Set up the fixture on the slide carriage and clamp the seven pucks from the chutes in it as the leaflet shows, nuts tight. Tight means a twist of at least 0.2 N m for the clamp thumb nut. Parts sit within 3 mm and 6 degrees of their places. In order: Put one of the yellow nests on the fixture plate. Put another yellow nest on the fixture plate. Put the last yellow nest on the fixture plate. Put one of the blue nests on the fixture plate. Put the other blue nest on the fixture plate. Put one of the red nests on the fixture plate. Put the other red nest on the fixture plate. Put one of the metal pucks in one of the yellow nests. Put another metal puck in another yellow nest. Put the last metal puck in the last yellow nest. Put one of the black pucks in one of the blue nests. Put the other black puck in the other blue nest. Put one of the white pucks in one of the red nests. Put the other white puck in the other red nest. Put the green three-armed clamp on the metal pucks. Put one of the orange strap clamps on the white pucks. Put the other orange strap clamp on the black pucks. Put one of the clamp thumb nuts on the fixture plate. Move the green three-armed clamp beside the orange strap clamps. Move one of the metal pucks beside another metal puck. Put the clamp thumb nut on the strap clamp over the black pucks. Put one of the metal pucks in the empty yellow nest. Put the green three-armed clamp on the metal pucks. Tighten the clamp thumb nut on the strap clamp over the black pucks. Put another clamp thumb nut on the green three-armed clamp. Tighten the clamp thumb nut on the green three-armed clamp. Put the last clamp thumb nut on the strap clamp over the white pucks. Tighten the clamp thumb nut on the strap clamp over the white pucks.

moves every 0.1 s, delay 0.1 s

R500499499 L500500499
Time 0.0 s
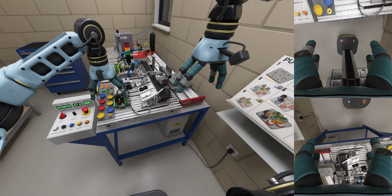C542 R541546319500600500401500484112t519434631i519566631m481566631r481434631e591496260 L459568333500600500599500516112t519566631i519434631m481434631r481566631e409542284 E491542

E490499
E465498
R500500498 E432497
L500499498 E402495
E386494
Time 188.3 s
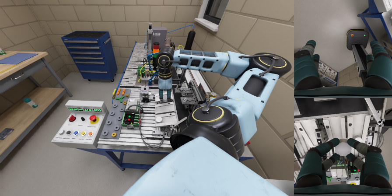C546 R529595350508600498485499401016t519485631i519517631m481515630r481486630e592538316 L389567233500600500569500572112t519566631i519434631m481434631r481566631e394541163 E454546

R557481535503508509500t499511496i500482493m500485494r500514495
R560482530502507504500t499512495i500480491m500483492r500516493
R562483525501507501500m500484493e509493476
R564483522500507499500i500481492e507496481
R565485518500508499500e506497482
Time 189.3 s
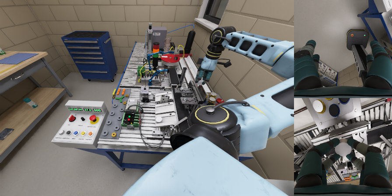C546 R582583367499600500463500407015t520486630i519517630m481515630r481486630e601531293 L389567233500600500569500572112t519566631i519434631m481434631r481566631e394541163 E454546

R566505484500507499500
R564513482500508499500
R558526481499508498500
R552537481499508498500e505510485
R543547482499508499500e506515488
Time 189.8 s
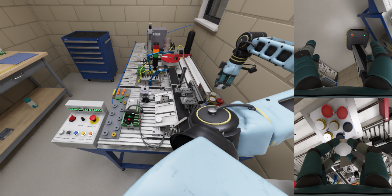C546 R608590361499600500453500412015t520486630i519517630m481515630r481486630e603533285 L389567234500600500569500572112t519566631i519434631m481434631r481566631e394541163 E454546

R536554483500508499500e506518491
R526558486e505518496
R518558489500504498500e504517500
R509549494
R504537497
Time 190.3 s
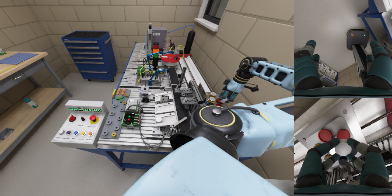C546 R619613356499600500446500416015t520486630i519517630m481515630r481486630e605540283 L389567234500600500570500572112t519566631i519434631m481434631r481566631e394541163 E454546

R501522498
hold
hold
R499500499t499507498i501487495m501490496r501510496
Ri501486495m501490496r501510496
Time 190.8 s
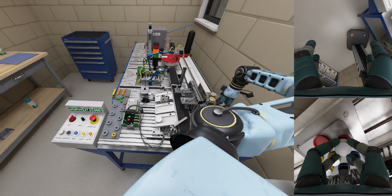C546 R620619355500600500446500416015t520486630i519517630m481515630r481486630e605542284 L389567234500600500569500572112t519566631i519434631m481434631r481566631e394541163 E454546

Rm501489496r501510496
Rt499508497i501486494m501490496r501511496
hold
R499499499
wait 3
R500500499t499509497i500488496m500489496r500512496
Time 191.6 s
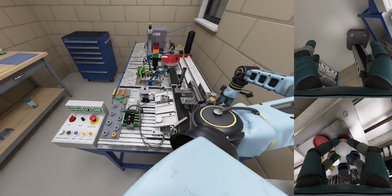C546 R620619355500600500446500416015t520485631i519517630m481515630r481486630e605542284 L389567234500600500570500572112t519566631i519434631m481434631r481566631e394541163 E454546

R500502499
R499505498
R499506499
R500506499
R500506499
R500506499
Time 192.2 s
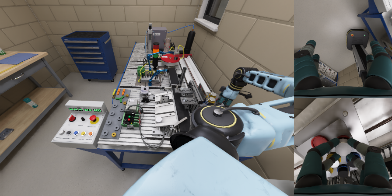C546 R620621355500600500446500416016t520485631i519517631m481515630r481486631e605542284 L389567234500600500570500572112t519566631i519434631m481434631r481566631e394541163 E454546

R500506499
R500504499
Ri500486495m500488495r500512495
Rt499510496i500484494m500486494r500514494
Rt499512495i500482492m500484493r500516492
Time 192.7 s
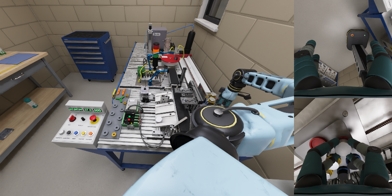C546 R620623355500600500446500416015t520486630i519517630m481515630r481486630e605543285 L389567234500600500570500572112t519566631i519434631m481434631r481566631e394541163 E454546

Ri500481492m500483493r500517492
hold
Rt499509497i500486495m500488495r500513495
Rt500503499i500495499m500496499r500504499
R500500500t500499500i500501500m500501500r500499500
Rt500497500i500503500m500503500r500497500
R500497500t499495500i500505500m500505500r500495500
R500488499t499493500i500506500m500507500r500493500
R500476499t499492500i500506500m500508500r500492500
R497460500t499496500i500503500m500504500r500495500
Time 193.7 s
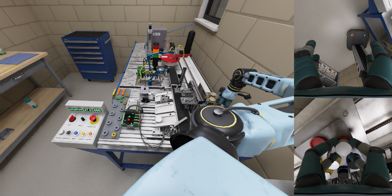C546 R619621355500600500446500416028t519479631i519523631m481521630r481480631e605541283 L389567234500600500569500572112t519566631i519434631m481434631r481566631e394541163 E454546

R492447502500499500500i500499500e497484493
R484440506500497500500i500499500e497485498
R476439510500494500500i500499500
R467442514500493501500
R459447516499492501500
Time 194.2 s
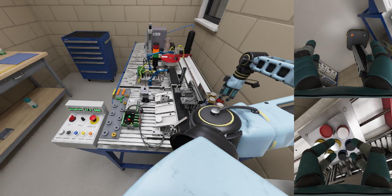C546 R614598358501600501449501414032t519476631i519524631m481524630r481476631e603534283 L389567234500600500570500572112t519566631i519434631m481434631r481566631e394541163 E454546

R450457517499492501500
R442468518500491500500
R436481517500492501500e495497522
R432491515500492501500e495500525
R431499511500492501500e495503525
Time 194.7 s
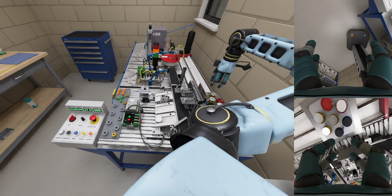C546 R592583365501600500459500409032t519476631i519524631m481524630r481476631e601530290 L389567234500600500569500572112t519566631i519434631m481434631r481566631e394541163 E454546

R430504505500492501500
R430507498500492501500
R430510491500492501500
R431513485500492501500
R433515480500492501500
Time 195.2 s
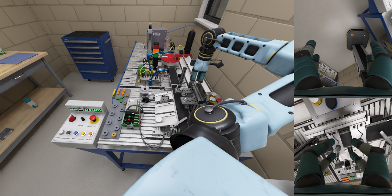C546 R562586366501600500470500405032t519476631i519524631m481524630r481476631e598531300 L389567234500600500570500572112t519566631i519434631m481434631r481566631e394541163 E454546

R435516475500492501500e495510521
R436516471500492501500
R438517467499492497500
R440518463498492492500
R443519458498492488500
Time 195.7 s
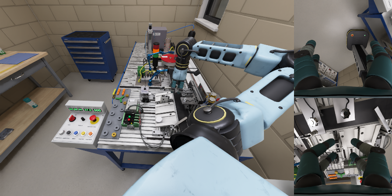C546 R536593355504600500481501402032t519476631i519524631m481524630r481476631e594536312 L389567233500600500570500572112t519566631i519434631m481434631r481566631e394541163 E454546

R446520455498493486500
R451523454498493484500
R458529455498493483500
R470539462498494487500
R484546471499496491500
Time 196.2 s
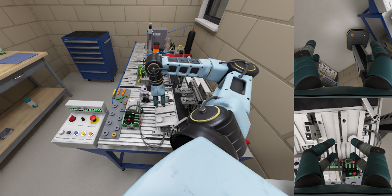C546 R515603337527596499492501400032t519476631i519524631m481524630r481476631e575560334 L389567233500600500570500572112t519566631i519434631m481434631r481566631e395541163 E454546

R497544481
R504535490
R505521495
hold
hold
